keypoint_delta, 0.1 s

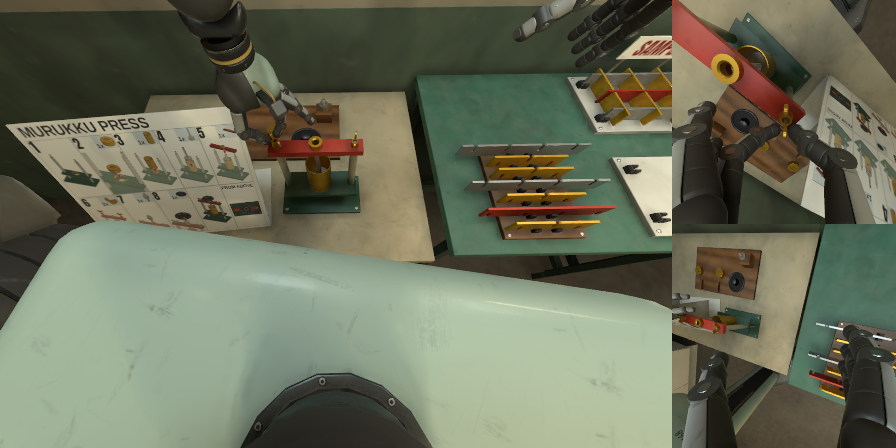R 319 202 363, -36 91 21, 91 29 29, 126, tips 0 -75 145, 23 74 147, 0 74 147, -23 74 147. L -130 350 326, 5 100 4, -79 7 -61, 7, tips 0 14 145, 23 -82 144, 0 -11 147, -23 -81 143. Base. Head 9 69. Camera 1347, 0 93 36, 100 0 0

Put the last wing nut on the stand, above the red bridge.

R500500500 L500500500494500495506499504t500504500i500486492m500496500r500486492 B500500500
